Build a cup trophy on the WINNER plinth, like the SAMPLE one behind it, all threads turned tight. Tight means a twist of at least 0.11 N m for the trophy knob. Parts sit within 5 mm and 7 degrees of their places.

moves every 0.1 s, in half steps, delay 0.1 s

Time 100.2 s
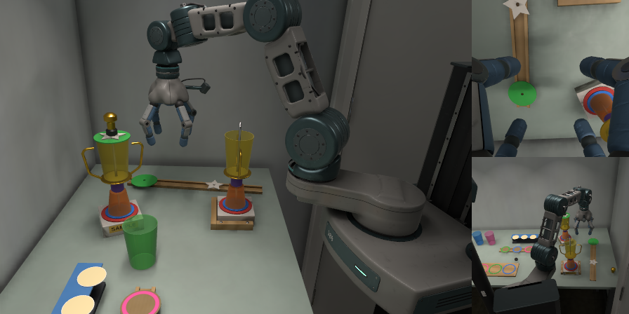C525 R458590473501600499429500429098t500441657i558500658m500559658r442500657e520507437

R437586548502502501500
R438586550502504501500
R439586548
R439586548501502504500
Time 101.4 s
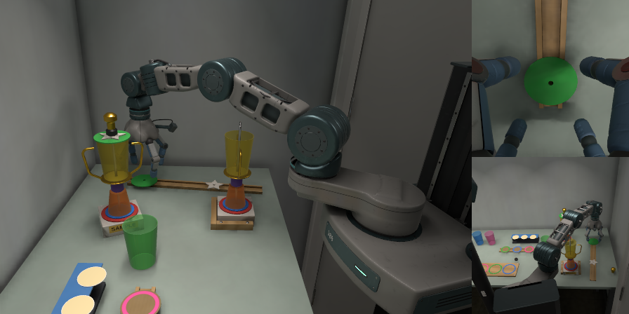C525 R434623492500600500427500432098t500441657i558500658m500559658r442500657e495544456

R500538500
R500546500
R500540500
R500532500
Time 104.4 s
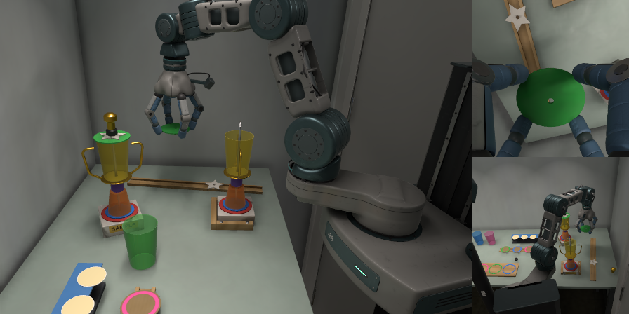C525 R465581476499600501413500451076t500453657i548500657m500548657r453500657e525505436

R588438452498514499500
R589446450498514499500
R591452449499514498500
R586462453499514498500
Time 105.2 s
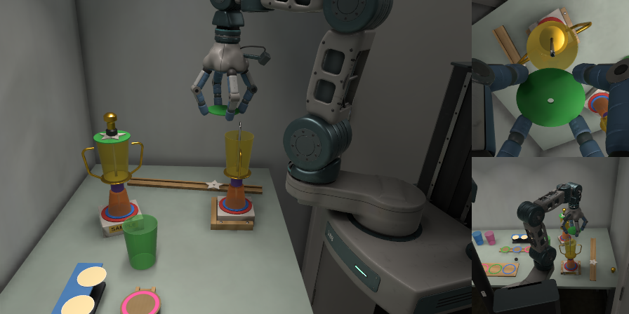C525 R497562458499600501405499468076t500453657i548500657m500548657r453500657e555499413

hold
hold
R517500488e511502480
R535500479
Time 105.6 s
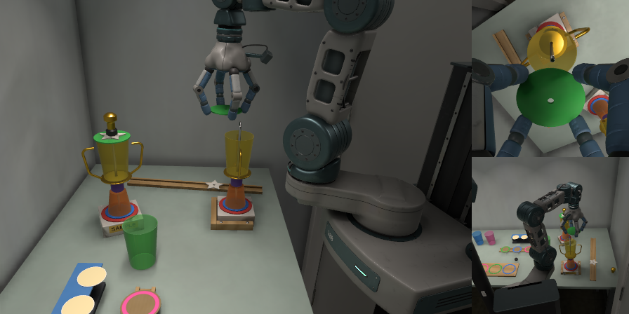C525 R498562458500600500405500468076t500453657i548500657m500548657r453500657e555499412

R544502474
R541506477
R526514488
R511516495
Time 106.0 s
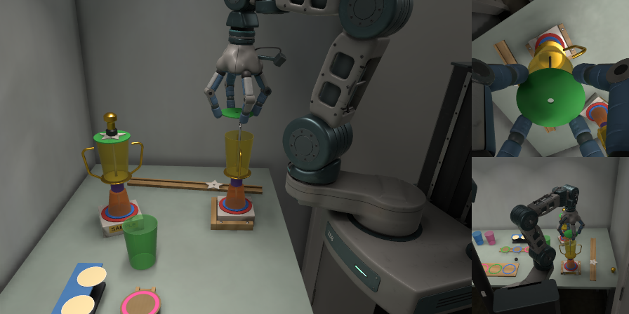C525 R506562453499600500405499468076t500453657i548500657m500548657r453500657e560501406

R502518499
R498518501
R499518498
R500516500502500499500
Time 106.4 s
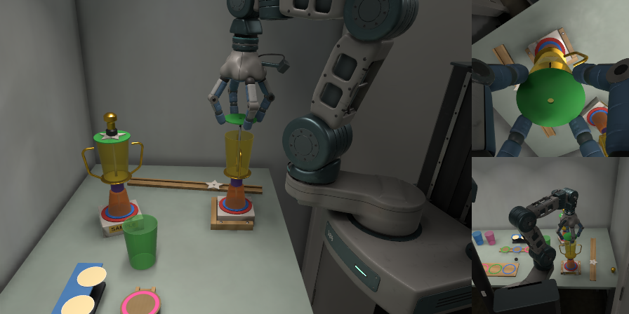C525 R507566453500600500405500468076t500453657i548500657m500548657r453500657e561501405

hold
hold
R500500500
hold
hold
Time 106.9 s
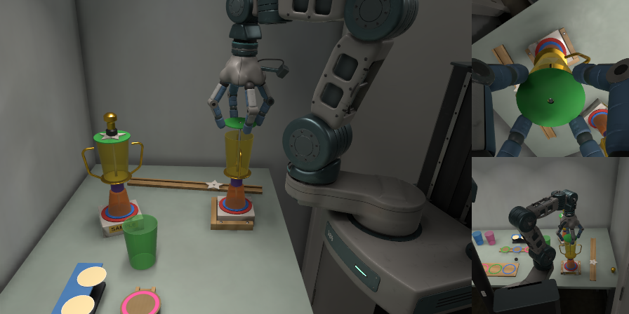C525 R507568453500600500405500468076t500453657i548500657m500548657r453500657e562501405

R500506500
R500512500
R500514500
R500514500
hold
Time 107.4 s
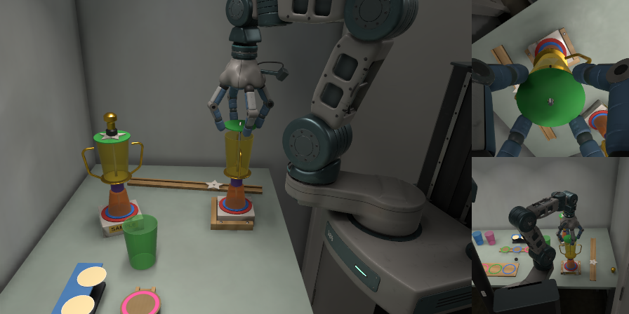C525 R507570453500600500405500468076t500453657i548500657m500548657r453500657e562501405

hold
R499498498
R499494498
R498500499
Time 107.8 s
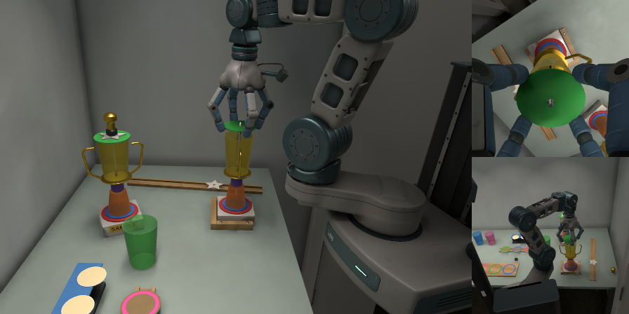C525 R507570453500600500405500468076t500453657i548500657m500548657r453500657e562501405

R499508498
R500510500
hold
hold
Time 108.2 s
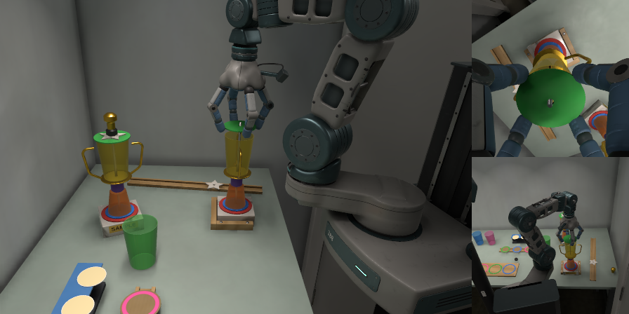C525 R507571452500600501405500468071t500455656i544500657m500545657r455500657e562501405

R502494499t500508499i487500497m500486497r514500497
R504486501t500493503i512500504m500512504r489500504
R502494501
R501504502
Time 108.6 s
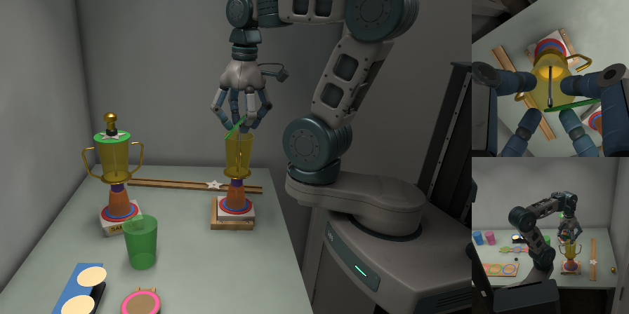C525 R507570452500600501405500468054t500461656i535500655m500534655r466500655e562501405

Rr494500501
hold
hold
Rt500494500i506500500m500506500r494500500
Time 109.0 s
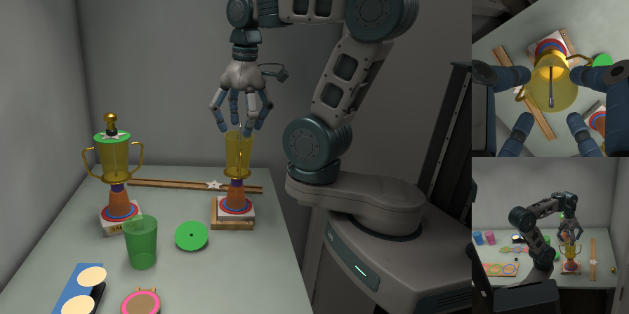C525 R507571453500600500405500468069t500456658i544500657m500544658r456500657e562501405

Rt500485500i515500500m500515500r485500500
hold
hold
hold
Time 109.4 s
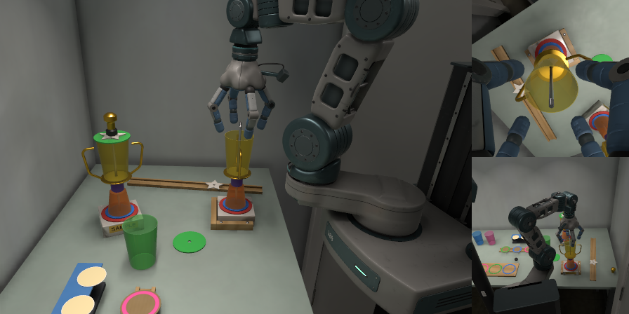C525 R507571453500600500405500468092t500444658i555500658m500555658r445500657e562501405

hold
hold
hold
R500472500t500501500i499500500m500499500r501500500
R494448495
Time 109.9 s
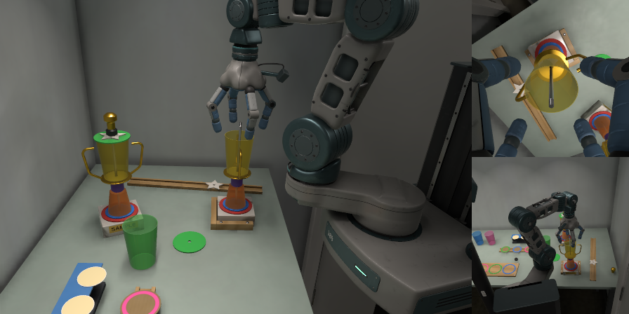C525 R507570452500600500405500468098t500441658i558500657m500558658r442500657e562501405

R472452469498504501500
R447476441498510501500
R431504425500512500500
R430526421500512500500
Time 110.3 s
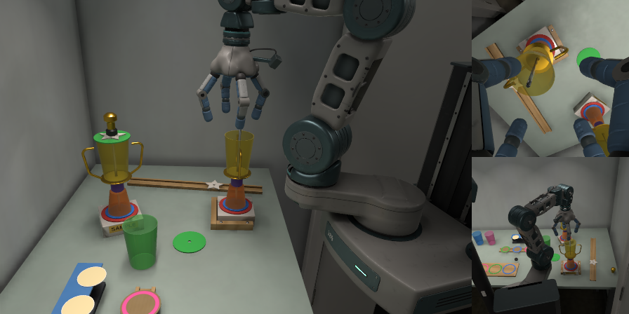C525 R500562445500600500404500472097t500442658i558500657m500558658r442500657e561500404

R434548426500512500500
R440564434500514500500
R450580444501514502500
R457592455499514502500
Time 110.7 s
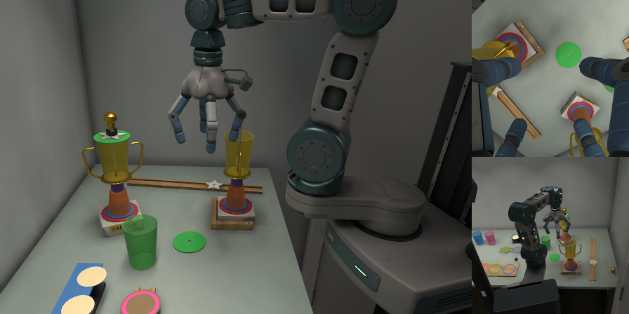C525 R487573430501600501402501482096t500442658i558500657m500558658r442500657e554499403

R469602466499514502500
R478608475499514502500
R487610483499512502500
R491610490501512502500
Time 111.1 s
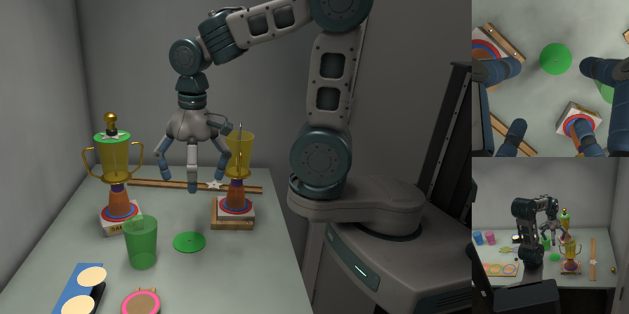C525 R480597422501600500400501492096t500442658i558500657m500558658r442500657e541498404

R494612495501512502500
R497610497501512502500
R499592498499512502500
R500568500499508502500
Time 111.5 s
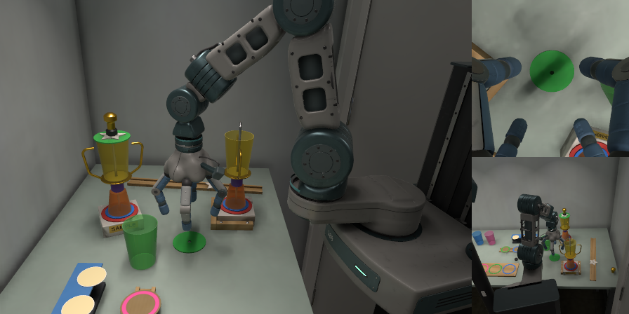C525 R479619421500600500400500501096t500442658i558500657m500558658r442500657e527501407

R502536501
R502512501500502500500
hold
hold
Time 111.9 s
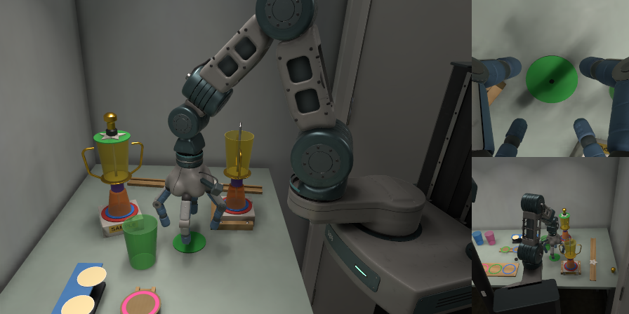C525 R480624421500600500400500503096t500442658i558500657m500558658r442500657e523503408

R499514498
R499528498
R498536499
R500536500
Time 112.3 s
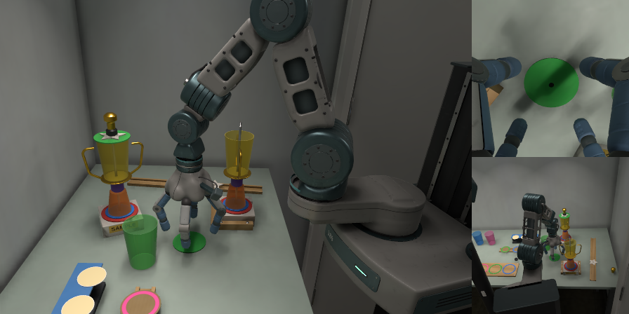C525 R479629421500600500400500503096t500442658i558500657m500558658r442500657e519504409

R500536500
R500534500
R500522500
R500508500
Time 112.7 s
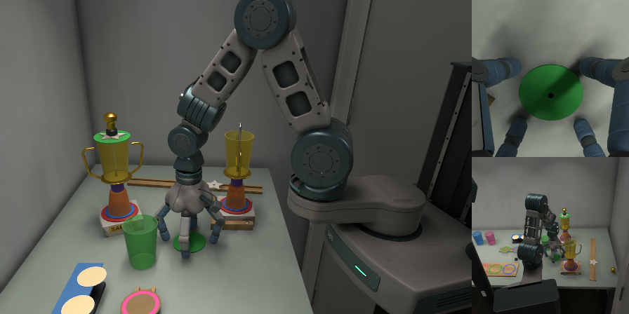C525 R479635421500600500400500503096t500442658i558500657m500557657r442500657e515507411

hold
hold
Rt500505500i495500500m500495500r505500500
hold
Ri495500500r505500500
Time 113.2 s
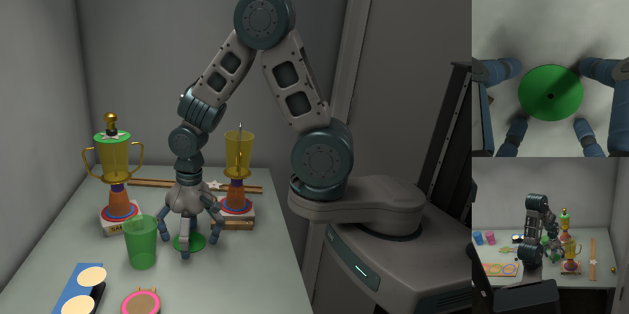C525 R479635421500600500400500503092t500445657i556500657m500556657r445500657e514507411

Rt500505500i495500500m500495500r505500500
Rt500505500i495500500m500495500r505500500
Rt500505500i495500500m500495500r505500500
Rt500505500i495500500m500495500r505500500
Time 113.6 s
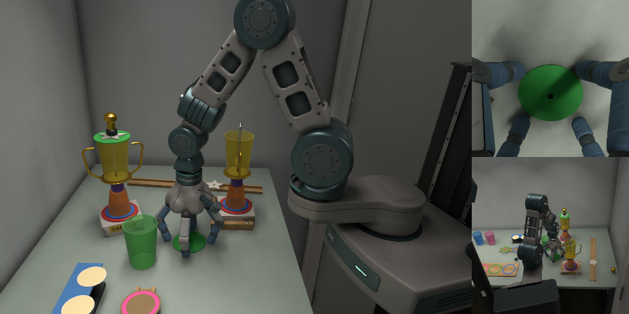C525 R479635421500600500400500503085t500449657i552500657m500553657r449500657e514507411

Rt500505500i495500500m500495500r505500500
Rt500505500i495500500m500495500r505500500
Rt500505500i495500500m500501500r505500500
Rt500505500i495500500m500501500r505500500
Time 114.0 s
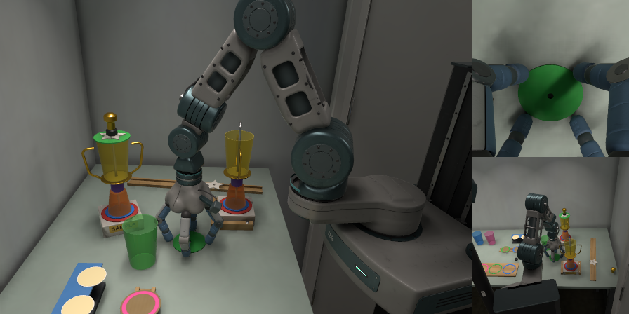C525 R479635421500600500400500503077t500454657i548500657m500550657r454500657e514507411

Rt500505500i495500500r505500500
Rt500505500i501500500r505500500
Rt500505500i501500500r505500500
Rt500505500r505500500
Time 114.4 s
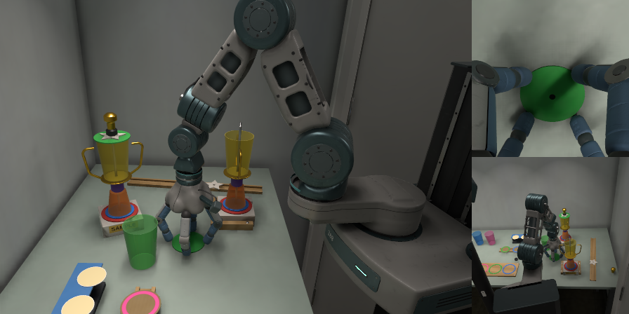C525 R479635421500600500400500503073t500459658i547500657m500550657r457500657e514507411

Rt500505500r505500500
Rt500505500r505500500
Rt500505500r499500500
Rt500506500r499500500
Rt500506500
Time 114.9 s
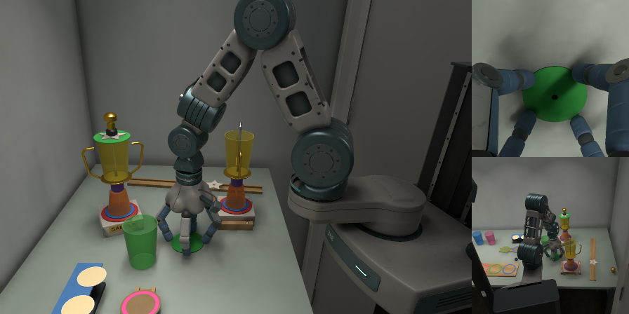C525 R479634421501600500400501504068t500464658i547500657m500551657r460500658e514507411

Rt500506500
Rt500506500
Rt500506500
Rt500506500
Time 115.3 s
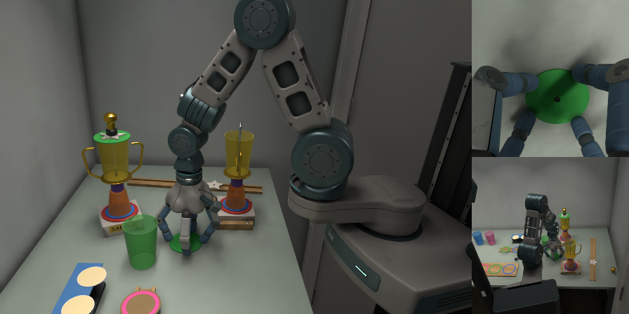C525 R480634421501600500400501503063t500470658i547500657m500552657r459500658e514507411

Rt500506500m500499500
Rt500506500
Rt500506500
Rt500507499m500499500
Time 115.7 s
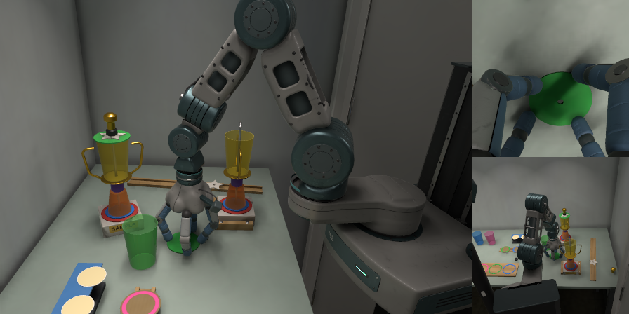C525 R480634421501600500400501503060t500474658i547500657m500553657r459500658e514507411

Rt500507499m500499500
Rt500503499i496500500m500495500r504500499
Rt500506497i491500498m500490498r509500497
Rt500508496i487500497m500484498r514500496
R498498501
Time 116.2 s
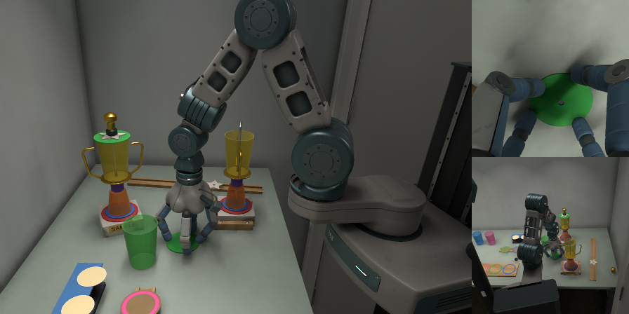C525 R480634421501600500400501503058t500477658i544500657m500554657r463500657e514507411

R498484501r508500498
R500472500
R502466499
R500470500
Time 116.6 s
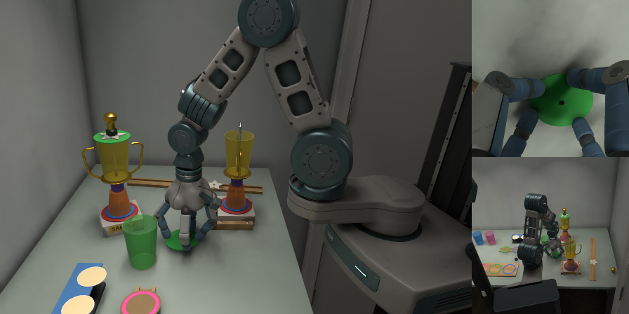C525 R479631421500600500400500503058t500478657i540500656m500554658r465500656e519505410

R500470500
R500476500
hold
hold
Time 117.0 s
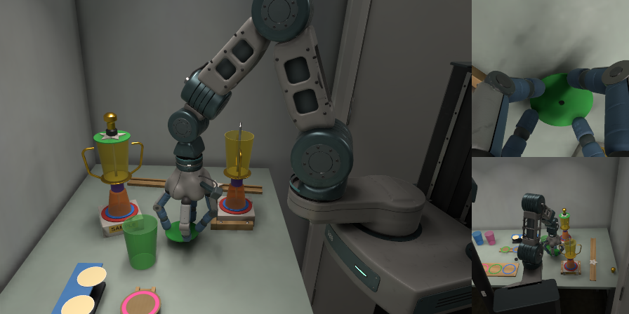C525 R479625421500600500400500503058t500478657i540500656m500554658r465500656e522503409

hold
hold
R500482500
R498464501
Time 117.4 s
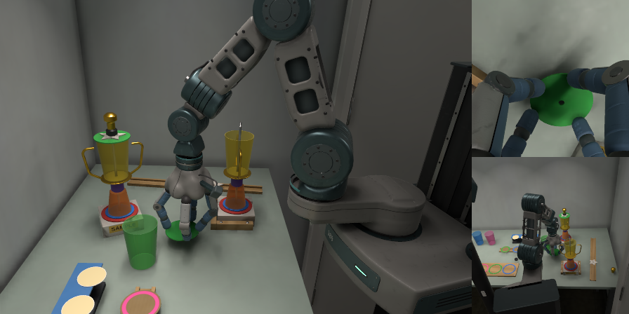C525 R479625421500600500400500503058t500478657i540500656m500554658r465500656e522503409

R499446504
R498438509500498500500
R493424519
R490410528500498500500
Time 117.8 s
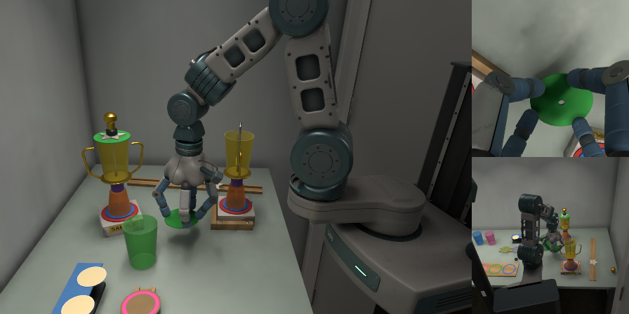C525 R479613422500600500400500503058t500478657i540500656m500554658r465500656e532500406

R490402535500496500500
R490402536
R497404539499496498500
R504406541499496498500
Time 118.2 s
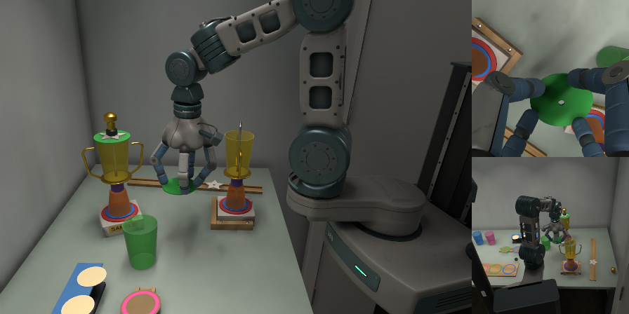C525 R477593429499600500400499500058t500478657i540500656m500554658r465500656e540498407

R516408545500496500500
R527412548500496500500
R540416549499496498500
R547422551499496498500
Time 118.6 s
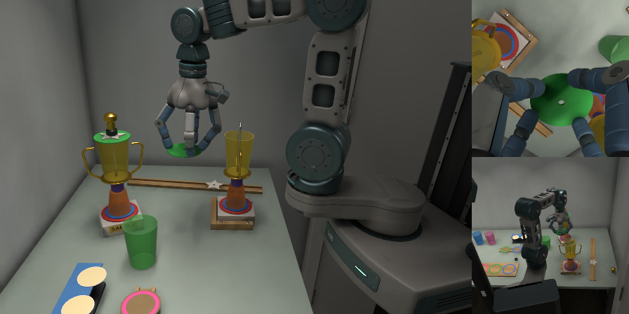C525 R480576438499600500400499498057t500478657i540500656m500554658r465500656e545498408

R553426551499496498500
R557434550
R550448541499498498500
R538462530500498500500
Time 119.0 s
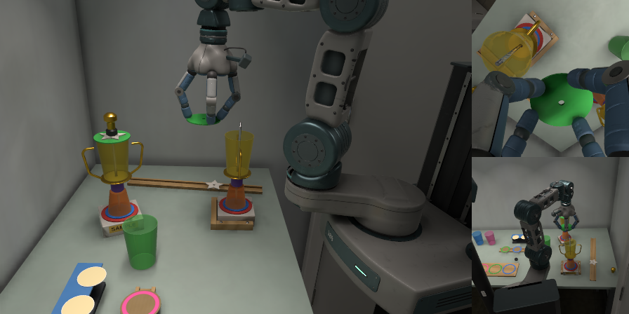C525 R491560448499600500400499495057t500478657i540500656m500554658r465500656e552499409

R520480517
hold
R500500500499500498500
hold
